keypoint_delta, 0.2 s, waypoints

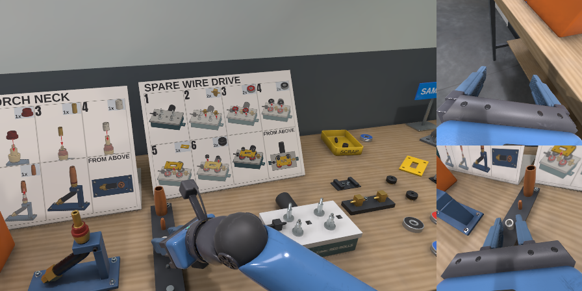R -105 441 432, -60 57 56, 68 -1 73, 29. L -295 497 88, -78 57 24, 30 0 95, 94. Base. Camera 479, 0 47 88, 100 1 0

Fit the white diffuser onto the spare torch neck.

R495504505500499499500499499 L500500500 B500500500
